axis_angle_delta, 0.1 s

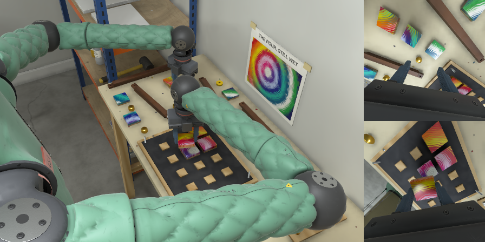R 595 138 112, 0 -1 -100, 90 -43 0, 53. L 734 384 112, -1 0 -100, 31 -95 0, 68. Base. Camera 144 -589 1029, 37 61 -70, 85 -52 -1

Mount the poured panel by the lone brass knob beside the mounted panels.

right position: 1.9 5.3 -1.0; rotation: 0.02 -0.01 1.00 13.6; gripper: 4.3
left position: 2.4 5.0 -0.5; rotation: -0.02 -0.01 -1.00 14.1
base: 0.0 0.0 0.0
